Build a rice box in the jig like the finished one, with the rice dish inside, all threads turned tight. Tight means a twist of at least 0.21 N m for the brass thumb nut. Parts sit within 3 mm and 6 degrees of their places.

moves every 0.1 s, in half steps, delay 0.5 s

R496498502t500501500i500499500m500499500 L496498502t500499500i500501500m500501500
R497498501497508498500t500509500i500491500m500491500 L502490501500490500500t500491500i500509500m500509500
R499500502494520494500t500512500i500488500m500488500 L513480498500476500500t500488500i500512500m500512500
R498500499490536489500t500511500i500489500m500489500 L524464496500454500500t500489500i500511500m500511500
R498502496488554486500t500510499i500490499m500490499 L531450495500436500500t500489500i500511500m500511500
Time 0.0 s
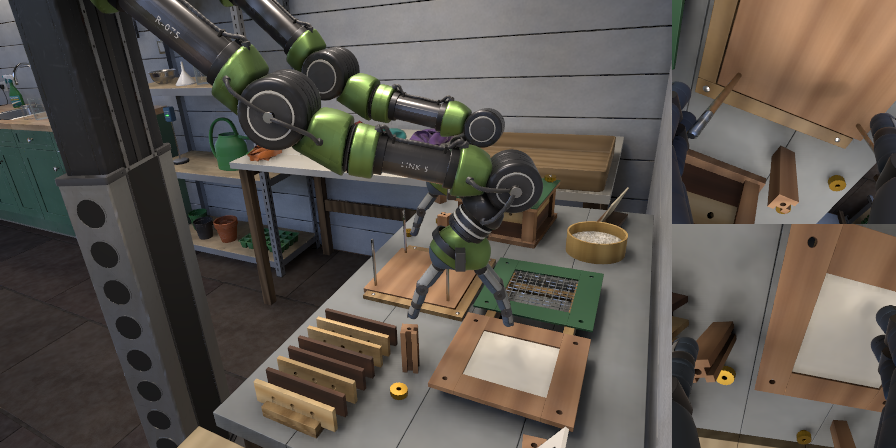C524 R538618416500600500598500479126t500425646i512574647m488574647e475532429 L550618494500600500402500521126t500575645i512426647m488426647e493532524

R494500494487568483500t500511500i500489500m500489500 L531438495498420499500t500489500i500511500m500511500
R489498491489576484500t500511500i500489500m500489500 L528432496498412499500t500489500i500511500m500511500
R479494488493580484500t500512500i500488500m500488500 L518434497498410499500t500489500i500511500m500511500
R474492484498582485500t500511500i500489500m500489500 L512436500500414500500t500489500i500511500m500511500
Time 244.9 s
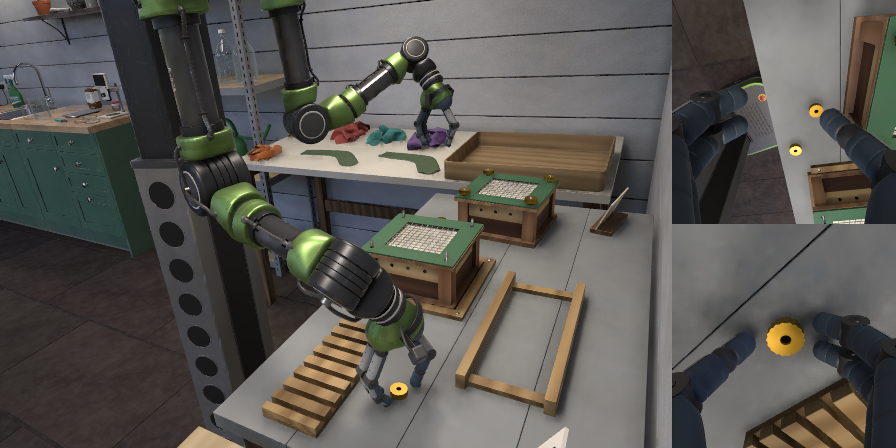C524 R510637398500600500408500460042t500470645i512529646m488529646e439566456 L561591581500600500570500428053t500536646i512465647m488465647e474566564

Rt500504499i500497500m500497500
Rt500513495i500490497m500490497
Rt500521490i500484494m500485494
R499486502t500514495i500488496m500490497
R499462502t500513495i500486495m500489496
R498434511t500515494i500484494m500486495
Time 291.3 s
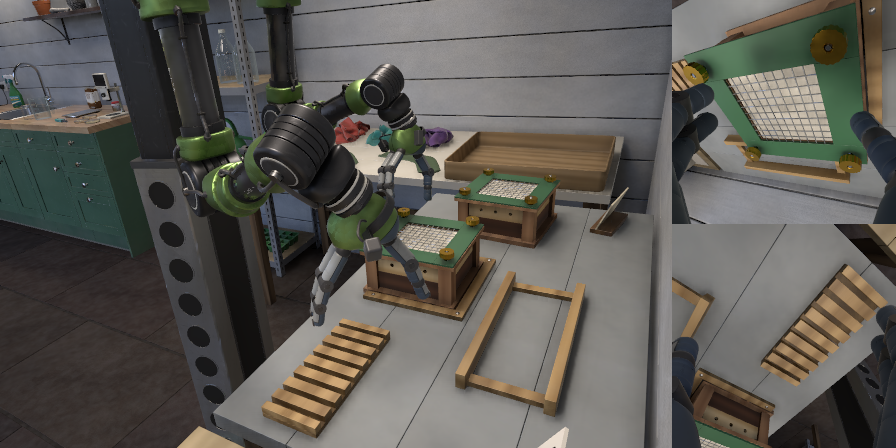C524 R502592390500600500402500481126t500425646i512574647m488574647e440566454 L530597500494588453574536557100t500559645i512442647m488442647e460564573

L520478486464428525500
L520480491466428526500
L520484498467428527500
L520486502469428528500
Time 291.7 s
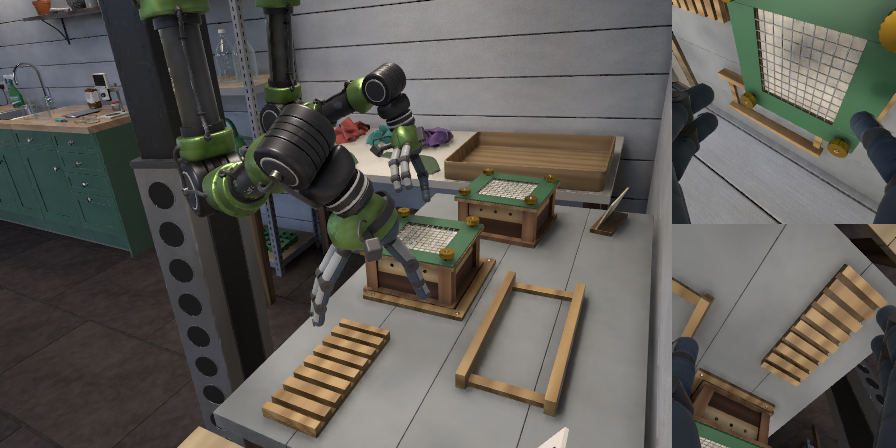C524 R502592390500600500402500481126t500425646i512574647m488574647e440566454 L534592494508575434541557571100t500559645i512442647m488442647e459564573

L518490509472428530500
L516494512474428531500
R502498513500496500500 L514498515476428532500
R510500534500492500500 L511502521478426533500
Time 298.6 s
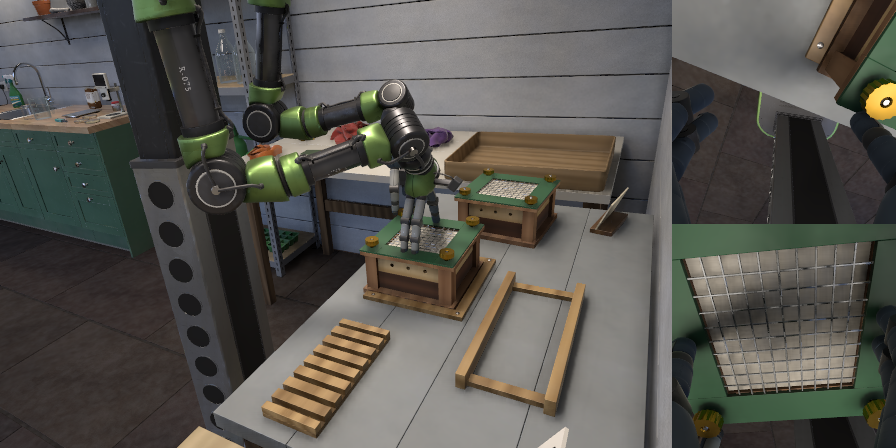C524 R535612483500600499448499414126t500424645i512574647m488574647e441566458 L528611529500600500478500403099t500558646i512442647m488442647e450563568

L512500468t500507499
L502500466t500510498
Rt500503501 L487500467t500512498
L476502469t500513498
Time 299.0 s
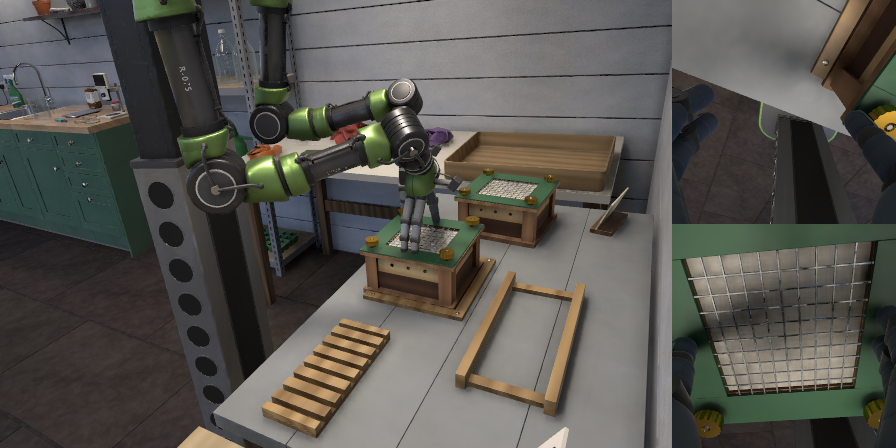C524 R535612483501600499448500414126t500424646i512574647m488574646e441566458 L534611529500600500478500403095t500554646i512442647m488442647e455564567

Rm500490504 L467502478t500513498
Rt500503501i500491503 L458502489t500509498
L461500502
Ri500492502m500490503 L468500511t500499500
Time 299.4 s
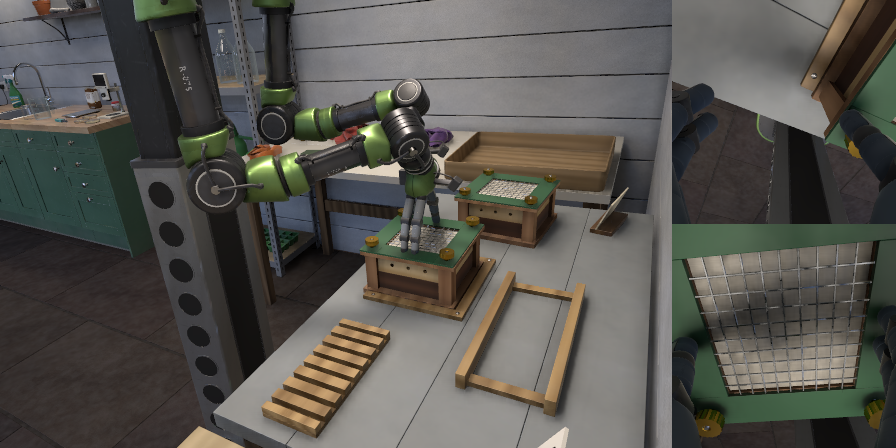C524 R535612484501600499448500414126t500425646i512575647m488575646e440566458 L536611525500600501479501402093t500552646i512442647m488442647e458565567

Ri500492502 L477500519t500496501
L484500523t500494501
L493500526t500493501
Rt500505502 L501500529t500493501
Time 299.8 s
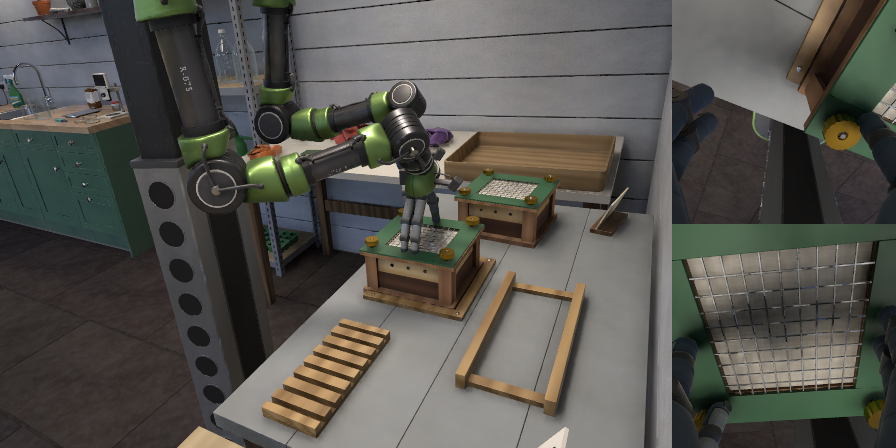C524 R535612483500600499448499414126t500424645i512574647m488574647e441566458 L531611521500600501479501402107t500566644i512442647m488442647e454564569

L513502529
L522502525t500495501
L530502516t500496501
Rm500490504 L535500507t500498501
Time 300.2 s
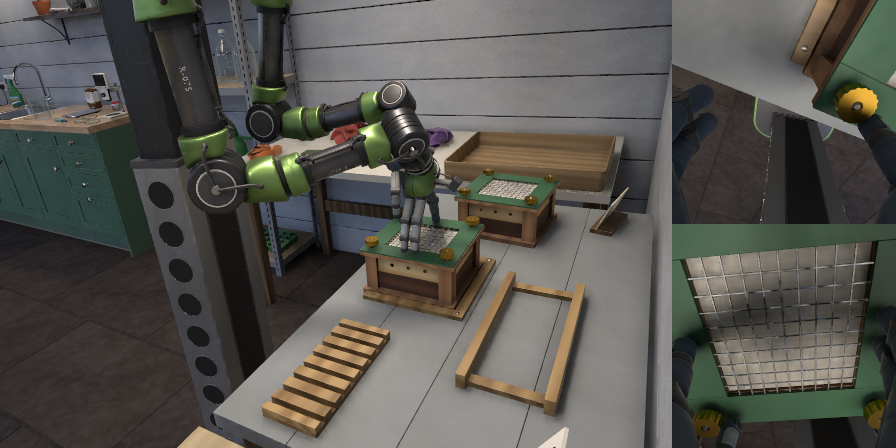C524 R535612483500600499448499414126t500424645i512574646m488574646e441566458 L526610524500600500478500402105t500564644i512442647m488442647e450563570

Rt500505502i500492503 L540500496
L538500488t500502500
Rt500505502m500489504 L529502480
Ri500492504 L521500473t500504499
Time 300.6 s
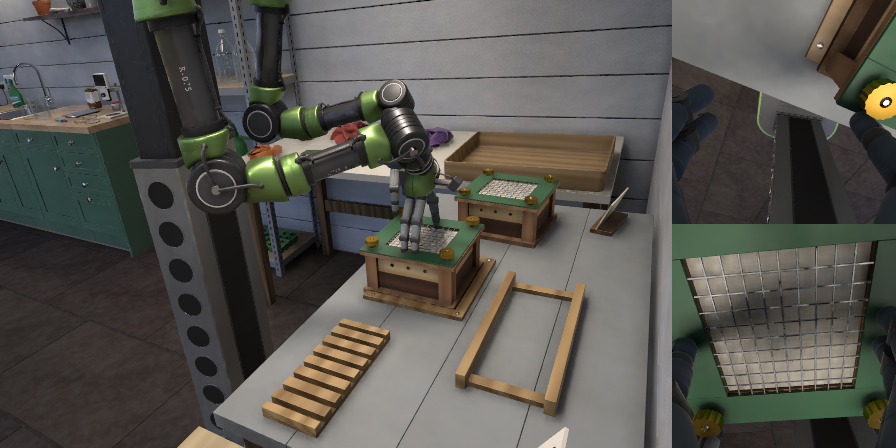C524 R535612483500600499448499414126t500424645i512574646m488574646e441566458 L528611529500600500478500403098t500558645i512442647m488442647e450563568

L511502467t500506499
L501502463t500509499
Rt500505502m500488504 L487502467t500511499
Ri500491503 L475502471t500512498
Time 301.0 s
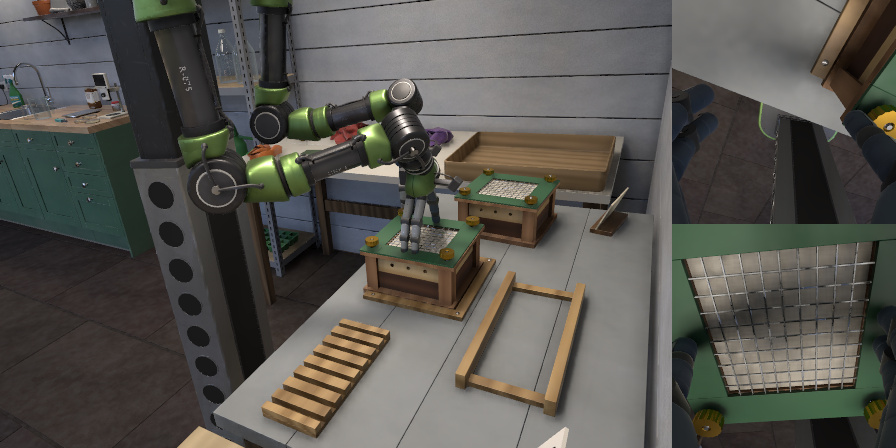C524 R535612483500600499448500414126t500425645i512574646m488575646e441566458 L534611529500600500478500403095t500554646i512442647m488442647e455564567

L466500479t500511498
L461500488t500508498
Rt500505503i500491503m500488504 L470500496
Ri500491503m500488504 Lt500499500
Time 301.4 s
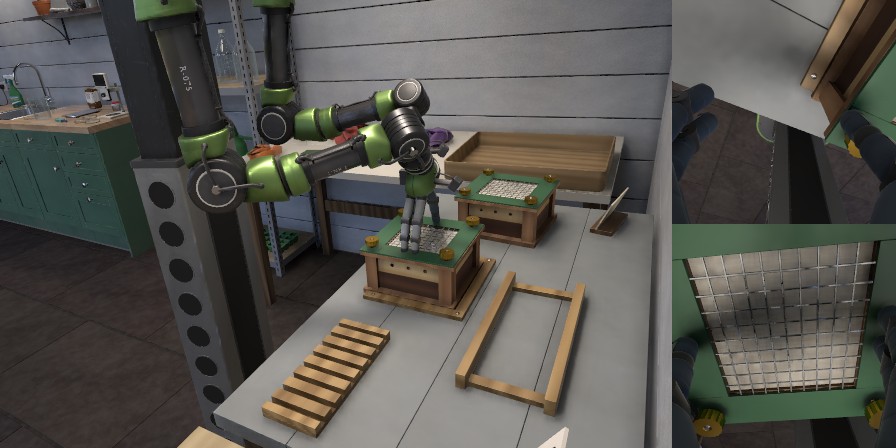C524 R535612484501600499448500414126t500425645i512575647m488575646e441566458 L536610525500600500479501402093t500552646i512442647m488442647e458565567

Lt500497500
Lt500495501
Lt500495501
Rt500506502 Lt500494501
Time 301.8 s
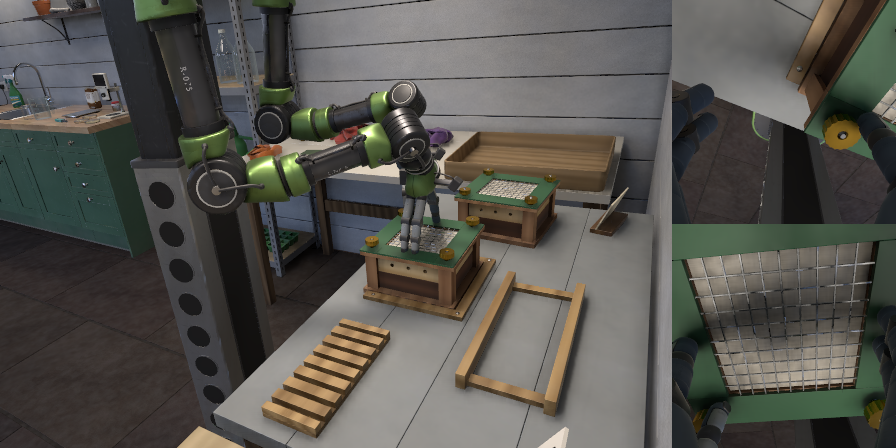C524 R535612483500600499448499414126t500425645i512574647m488574646e441566458 L531610521500600501479501402106t500566644i512442647m488442647e455564569

Lt500494501
L502500501t500494501
L494500506t500494501
L484500511t500493502
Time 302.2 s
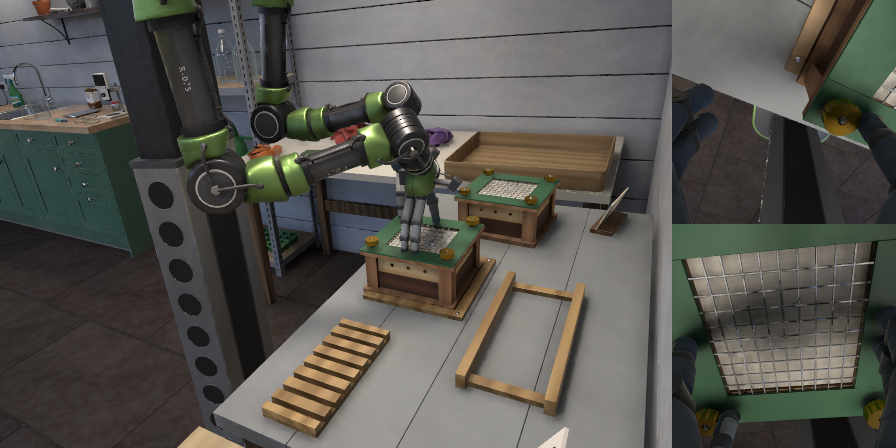C524 R535612483501600499448500414126t500424646i512574647m488574647e441566458 L530611521500600500478500402104t500563645i512442647m488442647e454564569

Rt500507502 L480502521
L482502526t500492502
L492502533
Rt500507503 L502500532t500492501
L515500530
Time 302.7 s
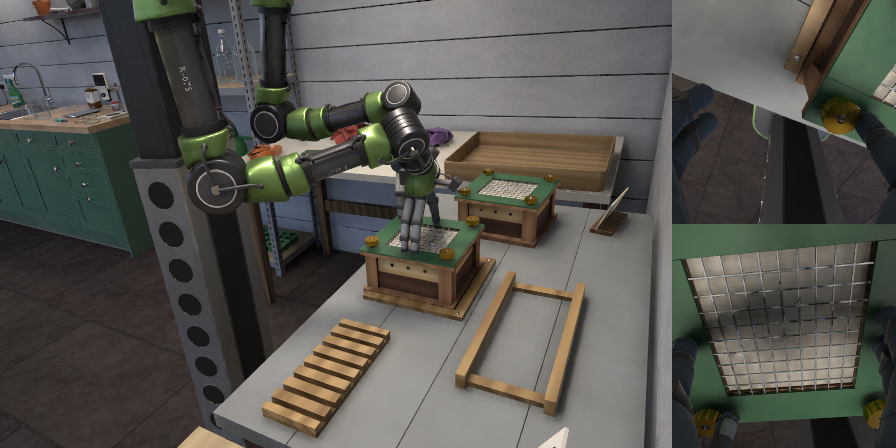C524 R535612483500600499448499414126t500424645i512574647m488574647e441566458 L529610521500600500478500402103t500562645i512442647m488442647e453564570

L522500525
L529502518t500499500
Ri500492502 L533502508t500502500
Rt500507503 L534502497t500505499
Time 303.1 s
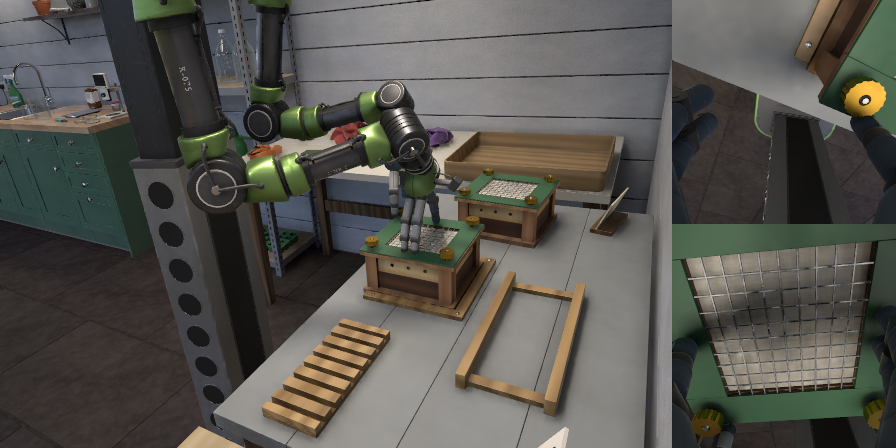C524 R535612483500600499448499414126t500424645i512574647m488574646e441566458 L526611526500600500478500403099t500558646i512442647m488442647e449563570

L532500489t500505499
Ri500492503m500488505 L527500479t500505499
Rt500507503 L522500471t500506499
L511502467t500508499
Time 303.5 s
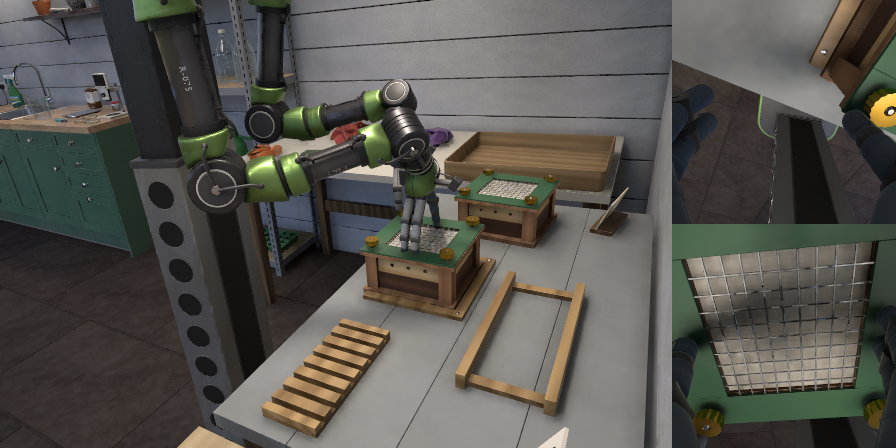C524 R535612483500600499448499414126t500425645i512574647m488574646e441566458 L530611530500600500478500402095t500554646i512442647m488442647e451563567

L500502465t500510498
L486502466t500511498
Rm500486504 L474502470t500513498
L466500479t500511498
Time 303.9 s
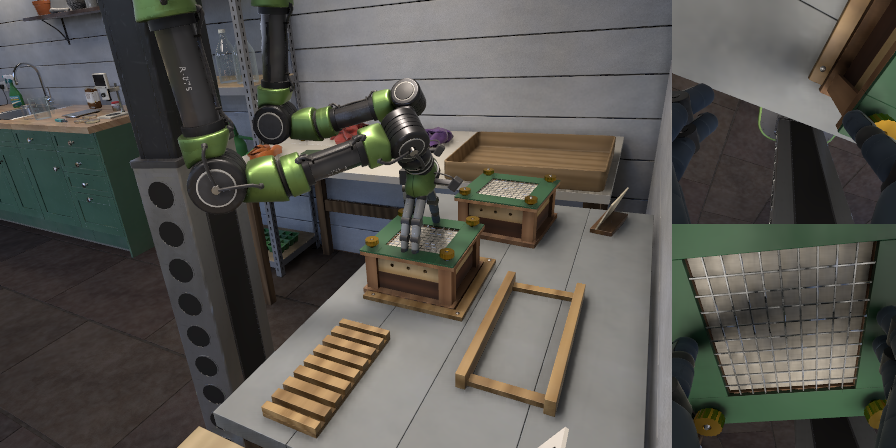C524 R535612484501600499448500414126t500425646i512574646m488575647e441566458 L535610528500600500478500402093t500553646i512442647m488442647e457564567

L460500490t500507499
L462500501t500502500
Ri500492503 L469500509t500499500
L478500517t500495501
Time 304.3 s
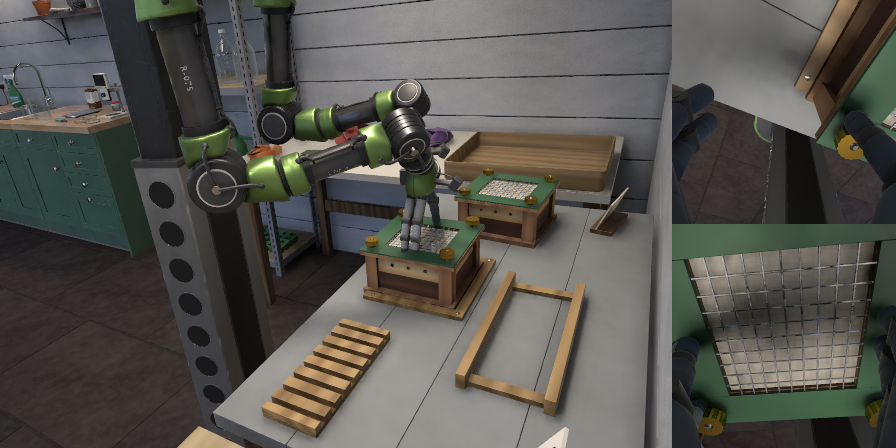C524 R535612484500600500448500414126t500426646i512574646m488575647e441566458 L536611523501600500479501402098t500557646i512442647m488442647e458565567

L484500523t500493501
Rt500506502i500493503 L492502528
L500502531t500494501
L513502529t500495501
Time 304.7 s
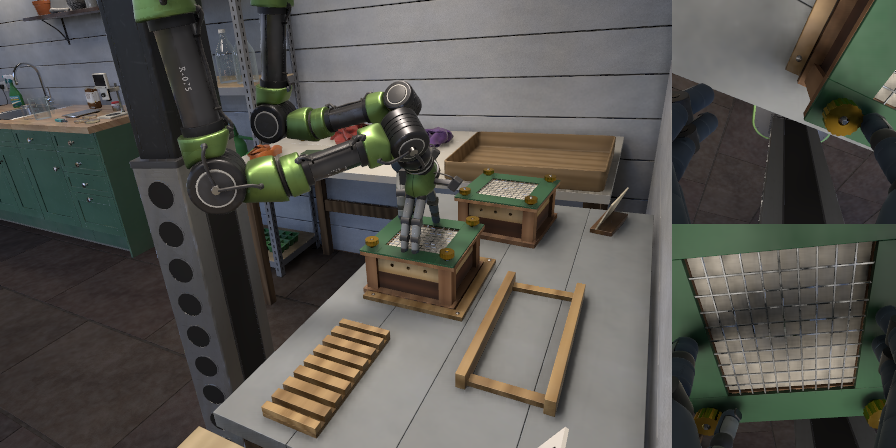C524 R535612483501600499448500414126t500425646i512573647m488574647e441566458 L528611522500600500478501402107t500566644i512442647m488442647e453564570

Rm500487504 L523500523t500495501
L530500516
L535500507
L540500496
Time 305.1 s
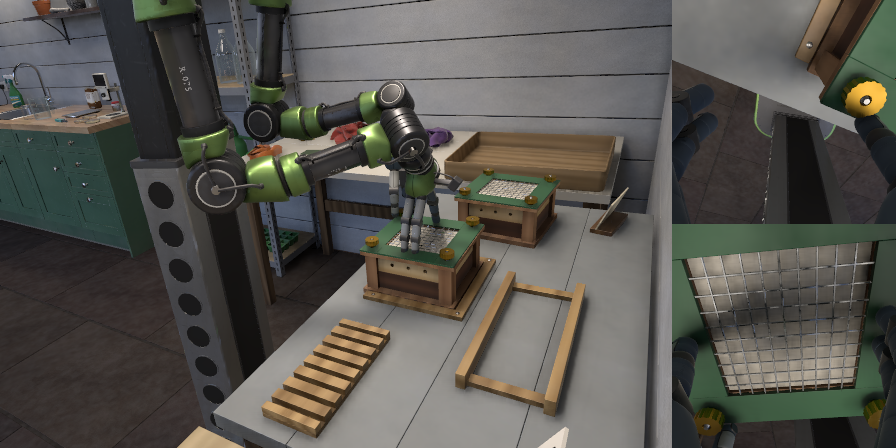C524 R535612483501600499448500414126t500425645i512573647m488574647e441566458 L526611526500600500478500402103t500562645i512442647m488442647e450563570

Rt500506503 L539500486
L530502478t500502500
L520500470t500504500
L509502466t500506499
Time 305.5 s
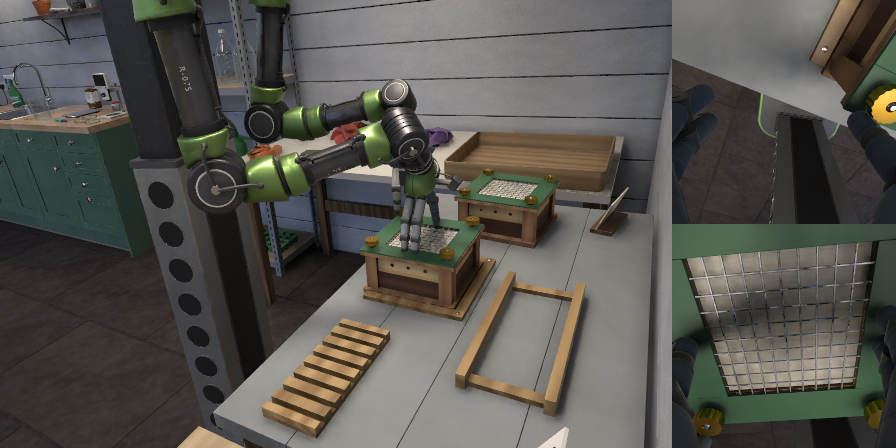C524 R535612483501600499448499414126t500425645i512574647m488574647e441566458 L530611530500600500477500403097t500556646i512442647m488442647e451563568

L500502465t500509499
Rm500486504 L487502467t500511498
Rt500506502 L475502471t500512498
L466500479t500512497
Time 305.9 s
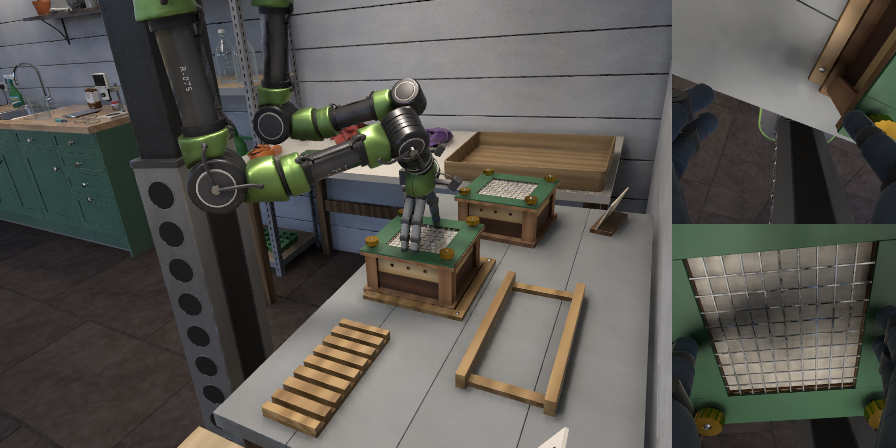C524 R535612483501600499448500414126t500425646i512574647m488574647e441566458 L535611528500600500478500402094t500553646i512442647m488442647e456564567

Ri500493503 L458502489t500509498
L461500502
L466500510t500499500
Ri500494502 L475500518
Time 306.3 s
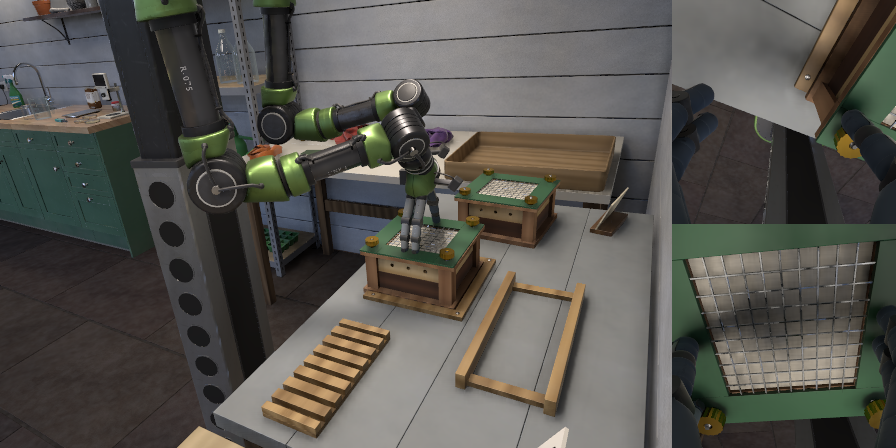C524 R535612484501600499448500414126t500425646i512574647m488574646e441566458 L535610522501600500479501402098t500557646i512442647m488442647e458565567

L484502523t500495501
L492502528t500494502
Rm500487505 L501500529
Ri500494502 L513500529t500494501
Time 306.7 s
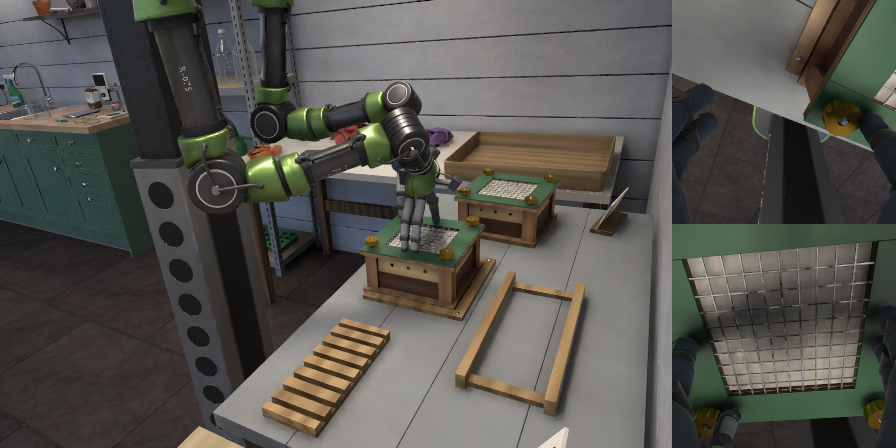C524 R535612483501600499448499414126t500425645i512574647m488573646e441566458 L529611522500600501479501402107t500566644i512442647m488442647e454564569

L523500523
Rm500488504 L530502516t500497500
L535500507
L540500496
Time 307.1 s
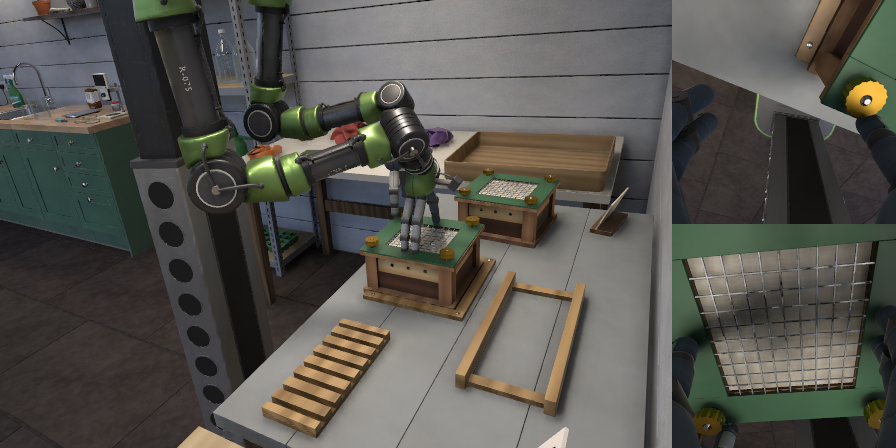C524 R535612483501600499448499414126t500425645i512574647m488573647e441566458 L526611526500600500478500402102t500562645i512442647m488442647e449563570

L539500486
L530502478t500503500
L520500470t500504500
Ri500495501 L511502467t500506500
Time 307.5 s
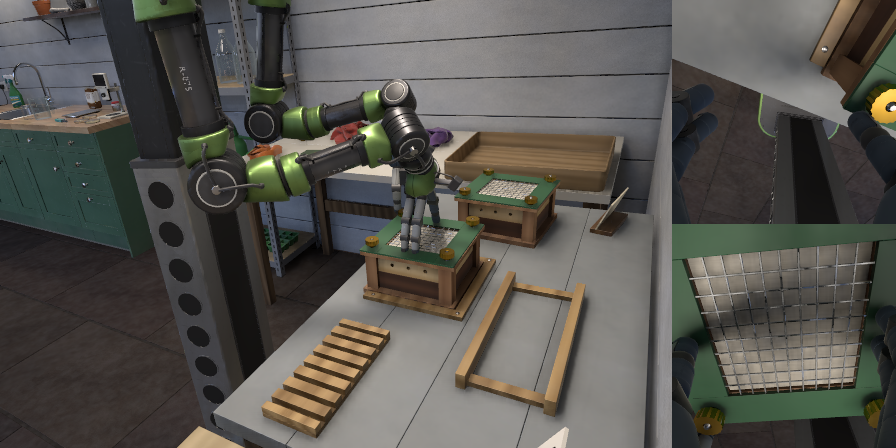C524 R535612483501600499448499414126t500425646i512573647m488574647e441566458 L530611530500600500477500403097t500556646i512442647m488442647e451563568

L500502465t500509499
L487502467t500511498
Rt500505502 L476502469t500512498
Ri500495502m500487504 L466500479t500512498
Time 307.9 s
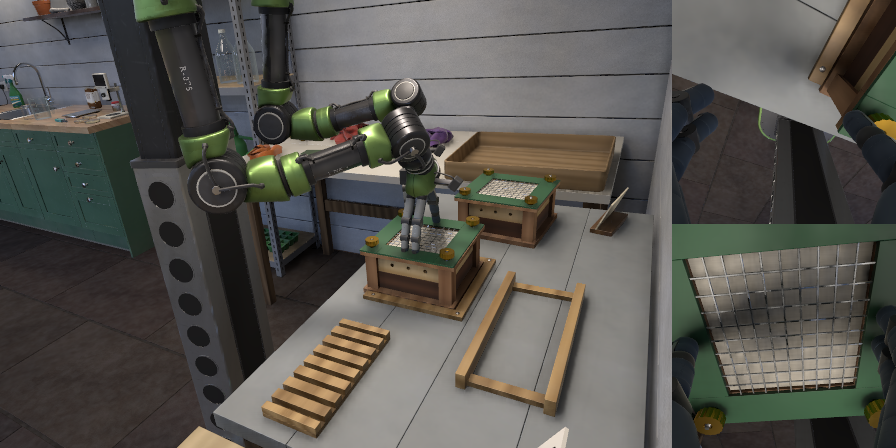C524 R535612484500600499448499414126t500425646i512574647m488574647e441566458 L535610528500600500478500402093t500552646i512442647m488442647e457564566

L461502488t500509498
Ri500495503 L470500496
Lt500499500
Lt500496501
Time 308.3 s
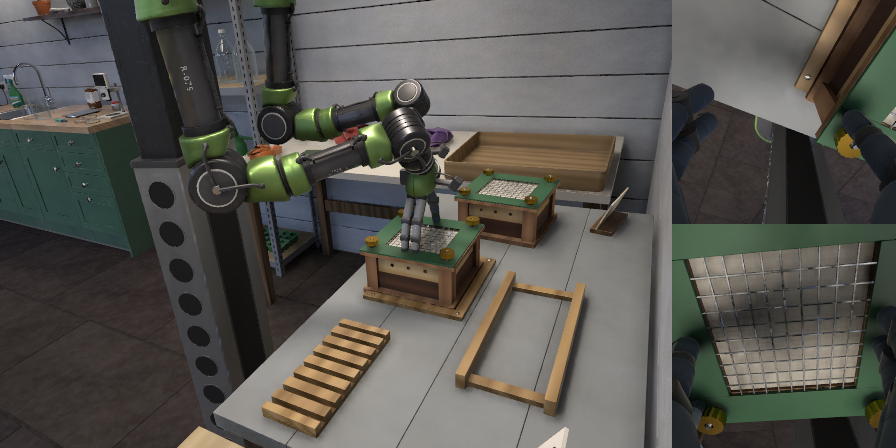C524 R535612484500600500448500414126t500426646i512574646m488574647e441566458 L536610523501600500479501402098t500557646i512442647m488442647e458565567

Rt500505502 Lt500494501
Lt500494501
Lt500494501
L496500502t500494501
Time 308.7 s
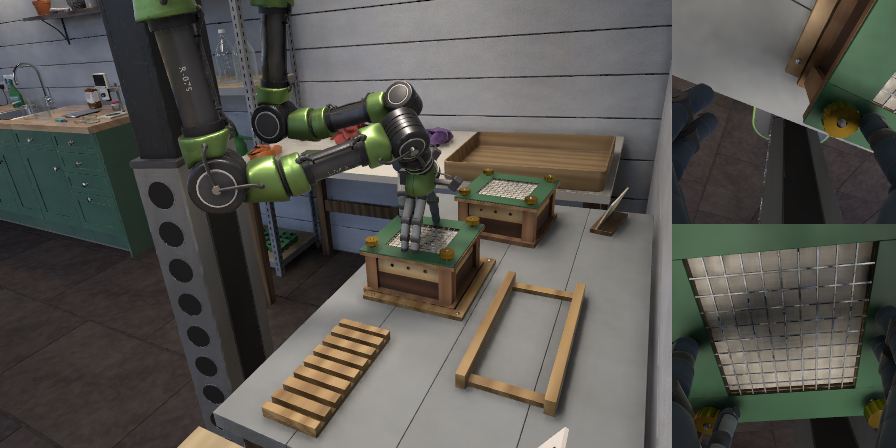C524 R535612483500600499448499414126t500425645i512574647m488574647e441566458 L530611521500600500478500402107t500566644i512442647m488442647e454564569

Ri500496501 L488500509t500494501
L481500516t500493501
L481502524
L487502529t500492502
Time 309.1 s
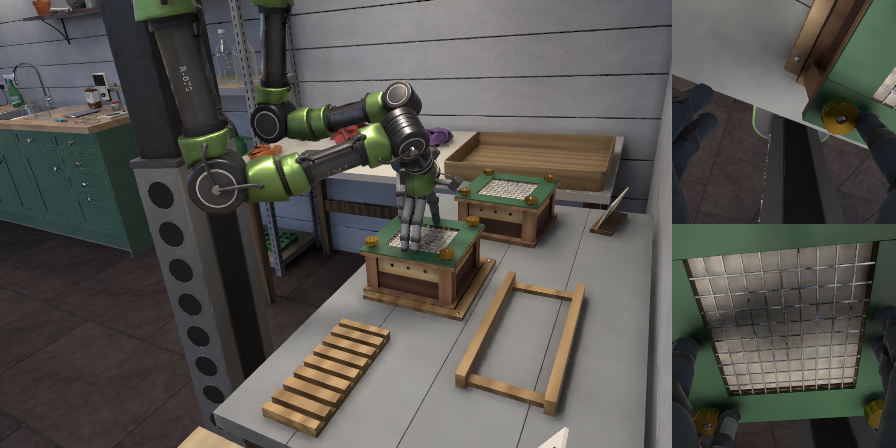C524 R535612483501600499448499414126t500425645i512573647m488574647e441566458 L530611521500600500478500402103t500563645i512442647m488442647e454564569

L498502531
Rm500489504 L507500530t500492502
L518500527t500494501
L527500521
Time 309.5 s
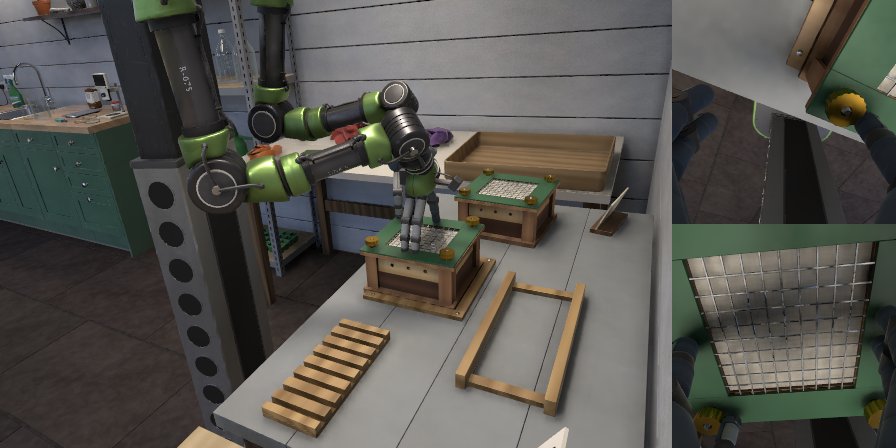C524 R535612483500600499448499414126t500425645i512573647m488574647e441566458 L527610523500600500478500402103t500562645i512442647m488442647e451563570

L532502512t500500499
Ri500496502 L533502504t500504499
L532500494t500505499
L528500484
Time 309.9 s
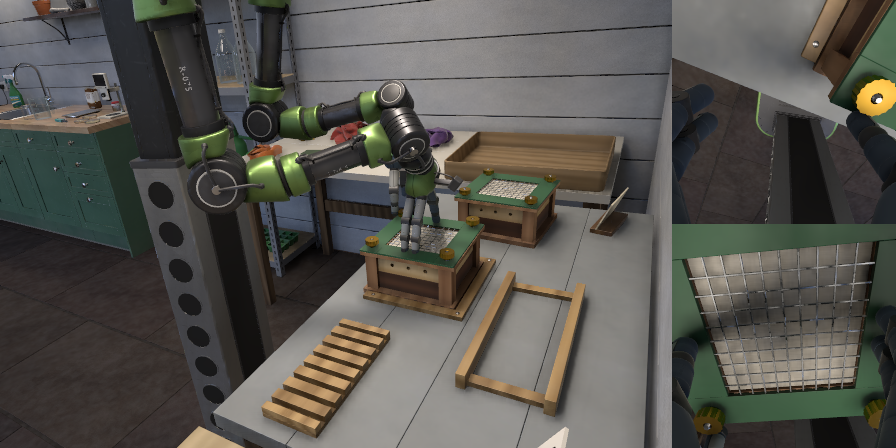C524 R535612484500600499448499414126t500425645i512574647m488574647e441566458 L527610528500600500478500403095t500554647i512442647m488442647e449563569

L524500475t500505499
L517500468t500506499
Ri500496501 L507502465t500508499
L494502464t500510499
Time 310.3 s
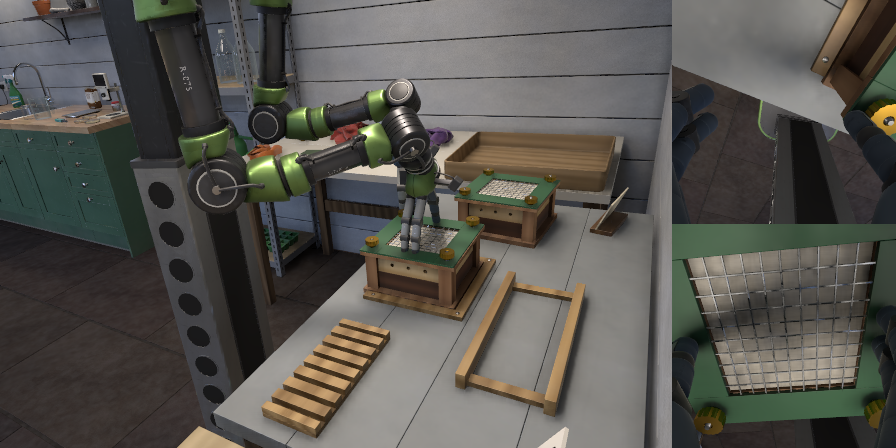C524 R535612484500600499448499414126t500425645i512574647m488574647e441566458 L532611530500600500478500402096t500555646i512442647m488442647e453564567

Rt500504502 L480502467t500512498
Ri500496502 L469502474t500512498
L461500483t500510498
Ri500496502 L461500495t500504499
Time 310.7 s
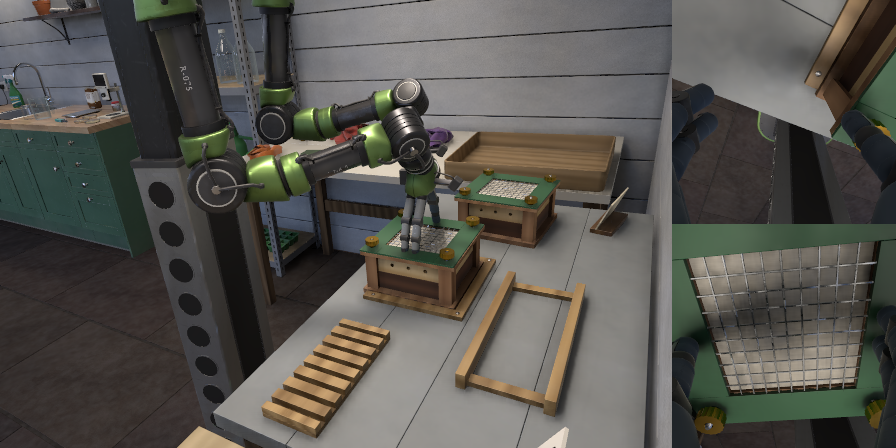C524 R535612484501600499448500414126t500425646i512574647m488575647e441566458 L536610526500600501478501402093t500553646i512442647m488442647e458565567

Rt500504502m500488504 L465500504t500499500
L473500514t500497501
L480500521t500494501
L486502527t500494501
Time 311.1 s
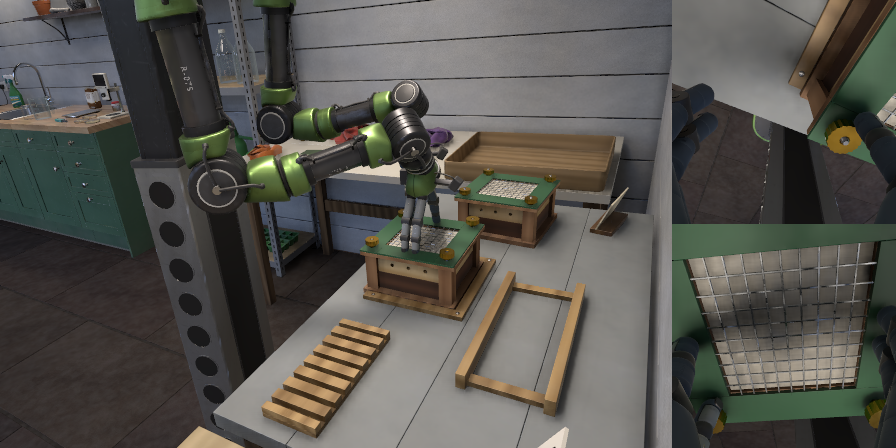C524 R535612483500600499448500414126t500425646i512574647m488574647e441566458 L533611521500600501479501402106t500565644i512442647m488442647e456564568

L496502530t500494501
L507500530t500494501
Ri500497501m500489503 L518500527t500494501
L526500518t500496501
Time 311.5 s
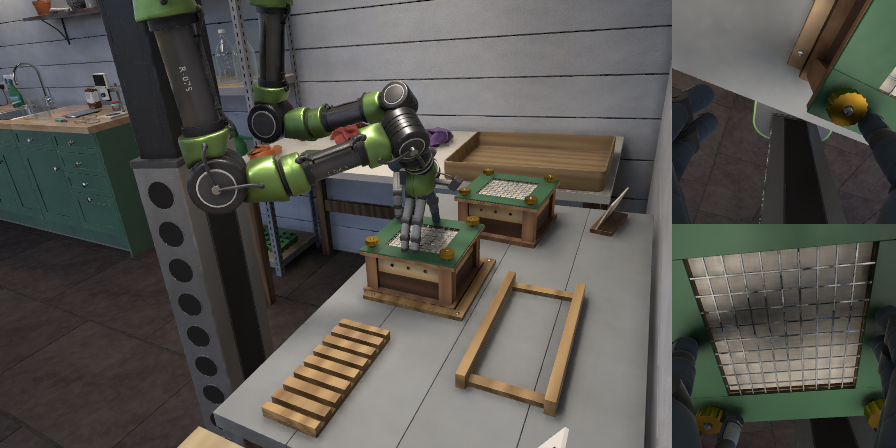C524 R535612483501600499448500414126t500425646i512574647m488574647e441566458 L527610523500600500478500402105t500564645i512442647m488442647e451563570

L533500511
Rt500505501 L537500508
L540502510t500501500
L530502511t500502500
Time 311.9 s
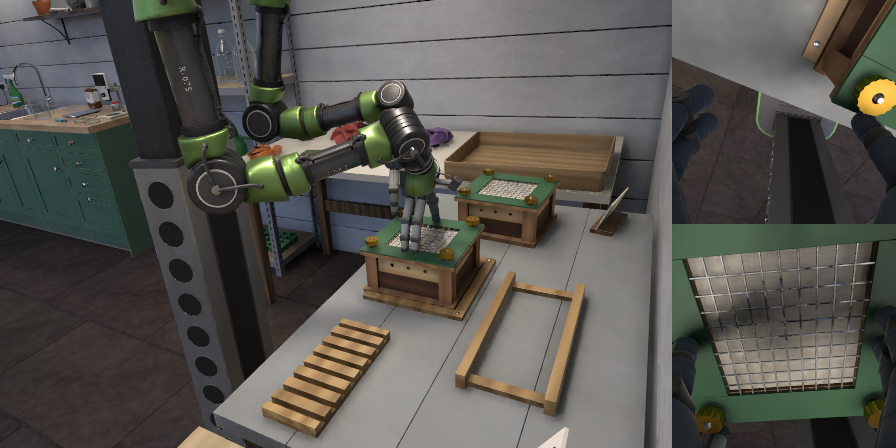C524 R535612483501600499448500414126t500425646i512573647m488574647e441566458 L527611528500600500478500403099t500558645i512442647m488442647e449563569

Ri500497501 Lt500503500
hold
Lt500502499
Rt500504502m500488504
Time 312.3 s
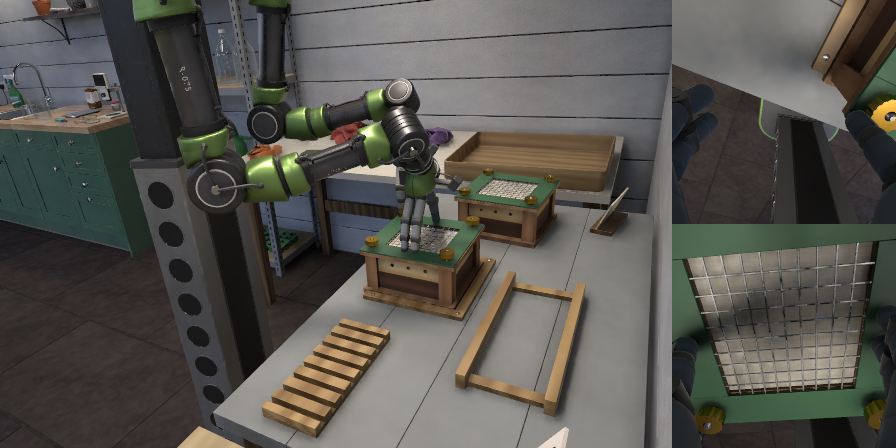C524 R535612483501600499448499414126t500425645i512574647m488574646e441566458 L532611531500600500478500403097t500556646i512442647m488442647e453564567

hold
Rm500488505
hold
L502502497
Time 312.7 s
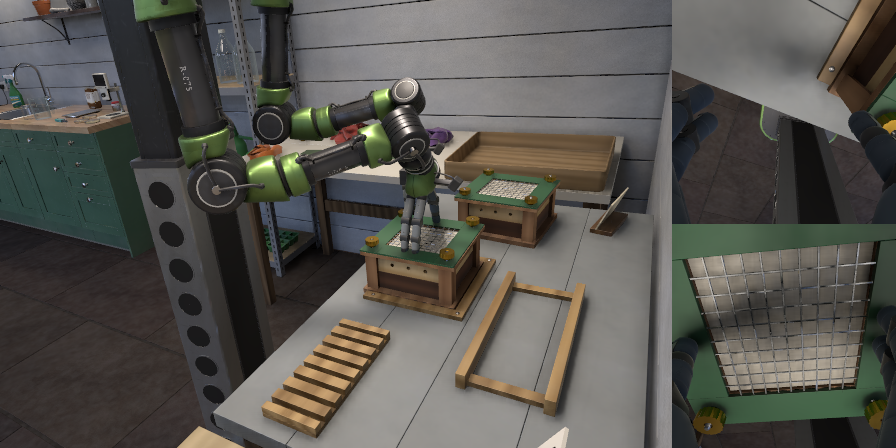C524 R535612484501600499448499414126t500425645i512574646m488574646e441566458 L534610532500600500478500402100t500559646i512442647m488442647e455564566

Rt500504502 L505502496
Ri500497502
hold
Rt500504502
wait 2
Rm500489503 L501478498
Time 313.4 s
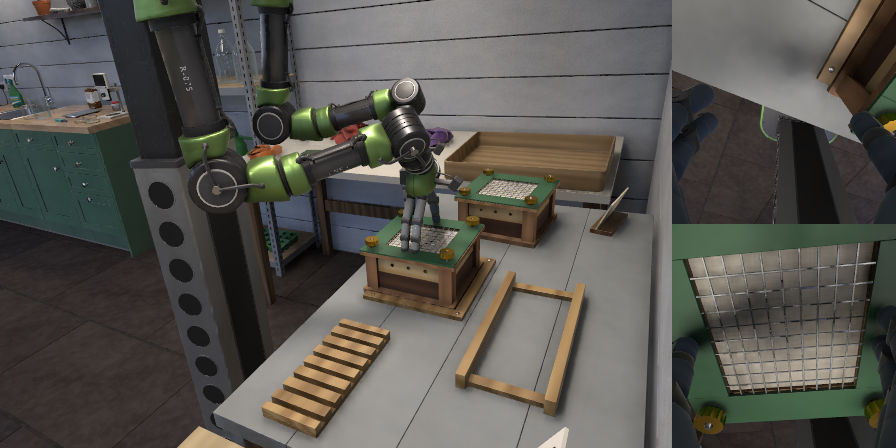C524 R535612484500600499448499414126t500425645i512574646m488574647e441566458 L535611531500600500478500402100t500559645i512442647m488442647e455564566

Ri500497501 L501450498
L502412497
L506388494500498500500
L513378487500496500500
L520388475499494502500
Ri500497501 L530416462501490503500
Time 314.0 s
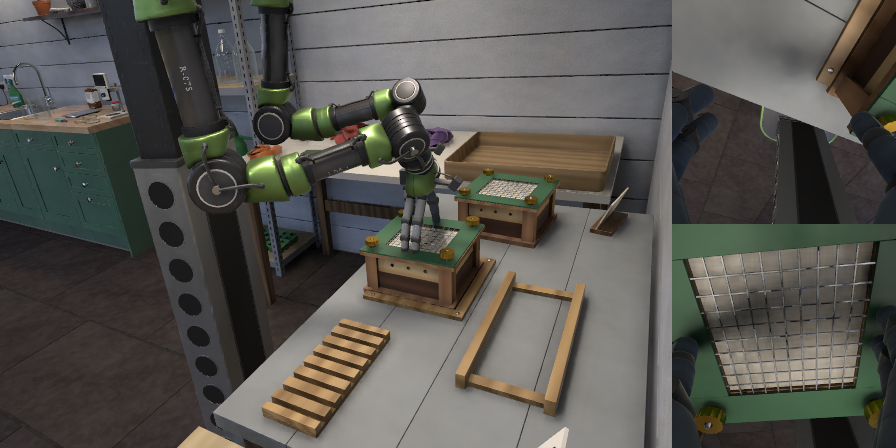C524 R535612483500600499448499414126t500425646i512574647m488574647e441566458 L535609531500600500478500402100t500559645i512442647m488442647e456564566

Rm500489504 L540450449501488503500
L554492434500484500500
L566528421500480500500
L572560412500478500500
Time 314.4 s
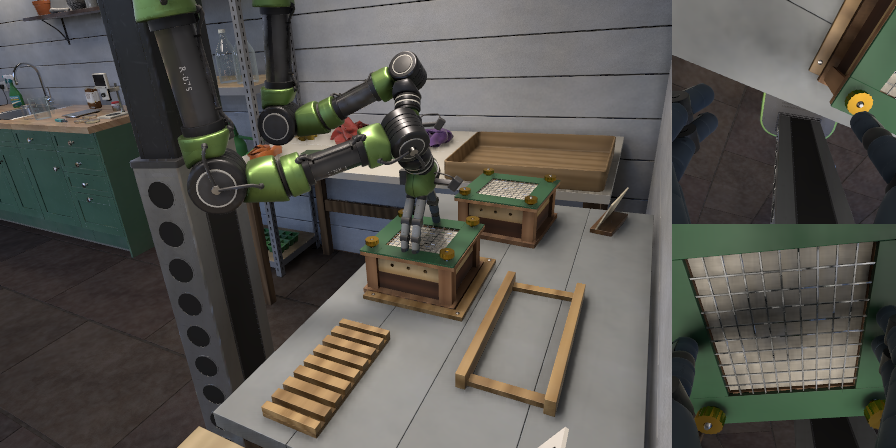C524 R535612483501600499448500414126t500425646i512574647m488574646e441566458 L536590530501600500479500402100t500559645i512442647m488442647e462565565

L574580409500476500500
L572590412498478499500
L567590419499480497500
L555578433499482497500
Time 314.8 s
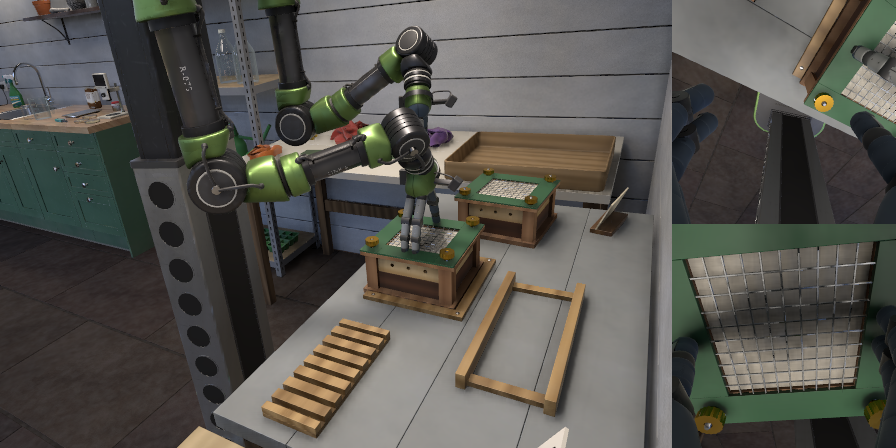C524 R535612483501600499448500414126t500425646i512574647m488574647e441566458 L543583521500600500487500401100t500559645i512442647m488442647e474566562

L543560449499486497500
L526536469
L513518487
hold
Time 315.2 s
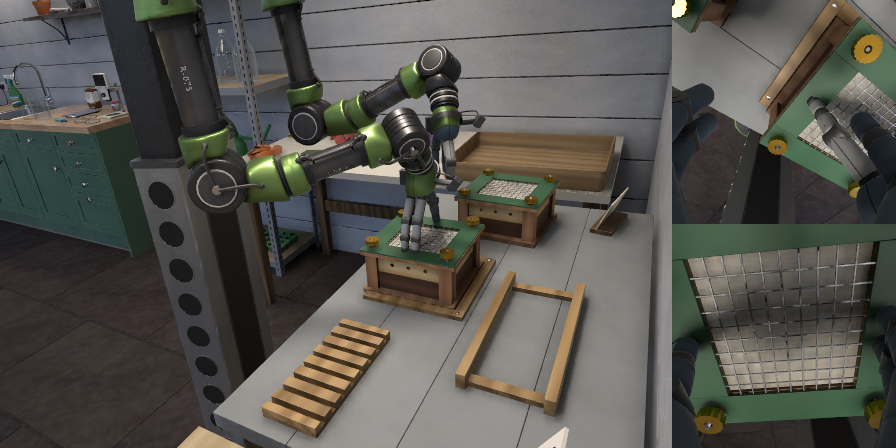C524 R535612483500600499448500414126t500425646i512574647m488574647e441566458 L555596506499600501500501400100t500559645i512442647m488442647e482565557

hold
Rt500504501
hold
L501506498
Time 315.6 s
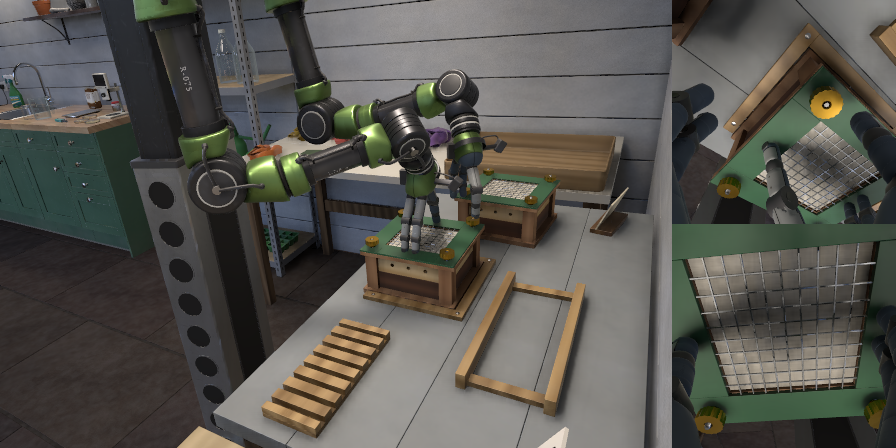C524 R535612483500600499448500414126t500425646i512574647m488574647e441566458 L562605498500600501508501400100t500559645i512442647m488442647e486564555

L498516499
Ri500497501 L498526499
L498530499497498501500
L492526505
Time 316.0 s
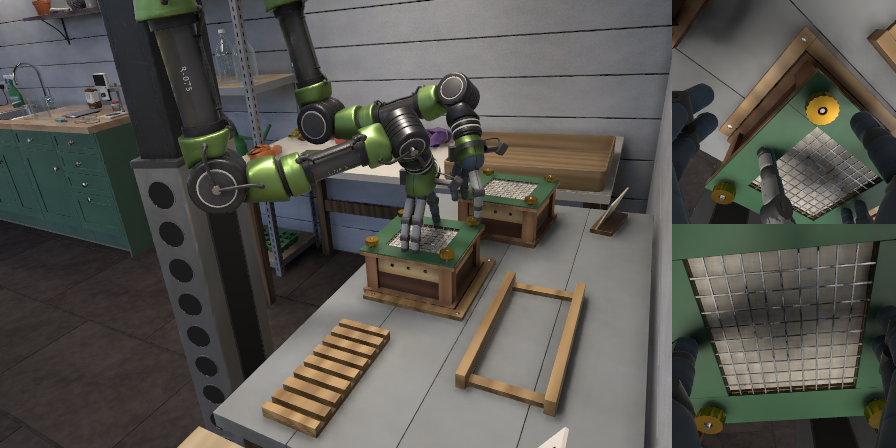C524 R535612483500600499448500414126t500425645i512574647m488574647e441566458 L562605498500600500508500400100t500559645i512442647m488442647e486564555

Rt500504502 L482516517
L473508526500500500500
L472502527
L478502529
